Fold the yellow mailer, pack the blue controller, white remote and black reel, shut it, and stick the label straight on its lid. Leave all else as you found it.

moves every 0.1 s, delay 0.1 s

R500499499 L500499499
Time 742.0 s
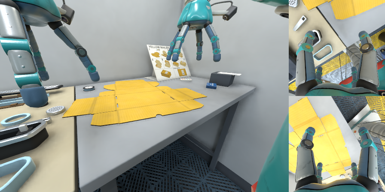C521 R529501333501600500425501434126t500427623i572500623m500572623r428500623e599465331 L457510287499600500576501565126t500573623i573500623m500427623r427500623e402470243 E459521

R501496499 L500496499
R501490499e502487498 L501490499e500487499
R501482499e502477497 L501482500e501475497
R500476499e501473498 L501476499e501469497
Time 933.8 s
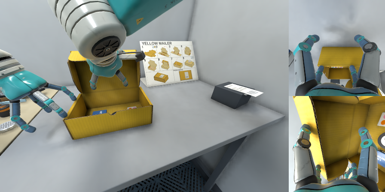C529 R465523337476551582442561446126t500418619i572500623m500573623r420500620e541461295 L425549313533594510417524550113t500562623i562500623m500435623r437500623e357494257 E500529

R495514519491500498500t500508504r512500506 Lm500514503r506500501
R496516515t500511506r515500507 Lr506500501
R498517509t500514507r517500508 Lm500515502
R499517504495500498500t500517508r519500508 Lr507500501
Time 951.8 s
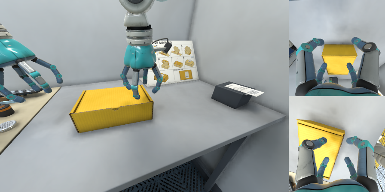C529 R496533325502598519479519404066t500459623i539500623m500539623r461500623e559461298 L418533319525597507415518550089t500554623i548500623m500452623r451500623e358485260 E500529

R565492503510478494500t500501500i501500500m500501500r499500500 L502498500499500502500t500495500i495500500m500505500r505500500
R566494503510478494500 L501497501t500496500i495500500m500505500r505500500
R566496503510478495500 L502496502500500501500t500496500i495500500m500505500r505500500
R565497503510478495500i505500501e561493472 L502497501500500501500t500496500i495500500m500505500r505500500
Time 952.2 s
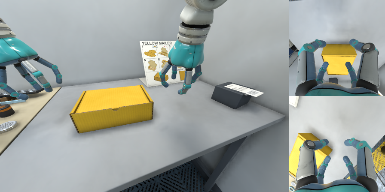C529 R525531327501594534513534407059t500463623i536500623m500535623r464500623e586453293 L418532320523597506415517550077t500548623i542500623m500458623r457500623e359485262 E500529

R565498504510478495500r498500500e558493466 L502497501500500502500t500495500i495500500m500505500r505500500
R566499504510477495500e557496459 L502498502500500502500t500495500i495500500m500505500r505500500
R566499503510477494500e553499454 L502498502499500502500t500495500i495500500m500505500r505500500
R564500503510478495500e547501451 L503498503499500503500t500495500i495500500m500505500r505500500
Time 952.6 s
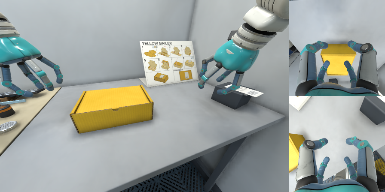C529 R553530329494588547545544423064t500462623i539500623m500538623r461500623e612451278 L419532321520598506415515550066t500543623i537500623m500463623r462500623e360485264 E500529

R561502504510480495500e539502452 L504498504499500504500t500495500i495500500m500505500r505500500
R556504504509481495500e530502457 L506498506499500505500t500495500i495500500m500505500r505500500
R549506503508483496500e521502465 L506499507498500506500t500495500i496500500m500505500r505500500
R545507503507485497500 L506499508498500507500t500495500i496500500m500505500r505500500
